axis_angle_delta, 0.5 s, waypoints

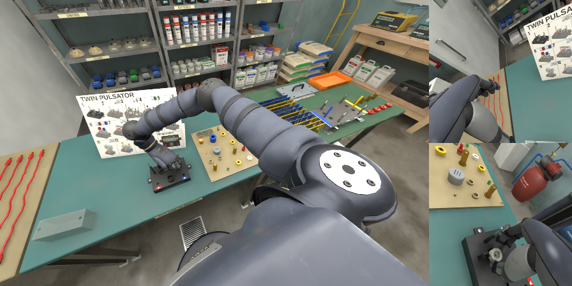R 478 -108 44, 1 -1 -100, -90 -44 -1, 17, tips 15 30 124, 24 63 126, 6 61 125, -10 42 56, -22 41 51. L 574 265 348, 0 0 -100, -100 0 0, 96, tips 15 12 123, 21 -106 124, 4 -106 125, -13 -107 122, -28 -104 102. Base. Head -39 51. Camera 109 -47 605, 49 -40 -78, -63 -78 0

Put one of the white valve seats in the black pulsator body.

right position: -0.1 -0.1 -0.4; rotation: -0.96 -0.27 -0.02 1.9; gripper: 0.2; thumb: 0.1 1.2 -0.3; index: -0.1 -0.7 -0.2; middle: 0.0 -0.4 -0.2; ring: 0.0 0.0 0.0; little: 0.1 -0.1 0.0
left position: 0.0 0.0 0.0
base: 0.0 0.0 0.0
head: 0.2 0.0
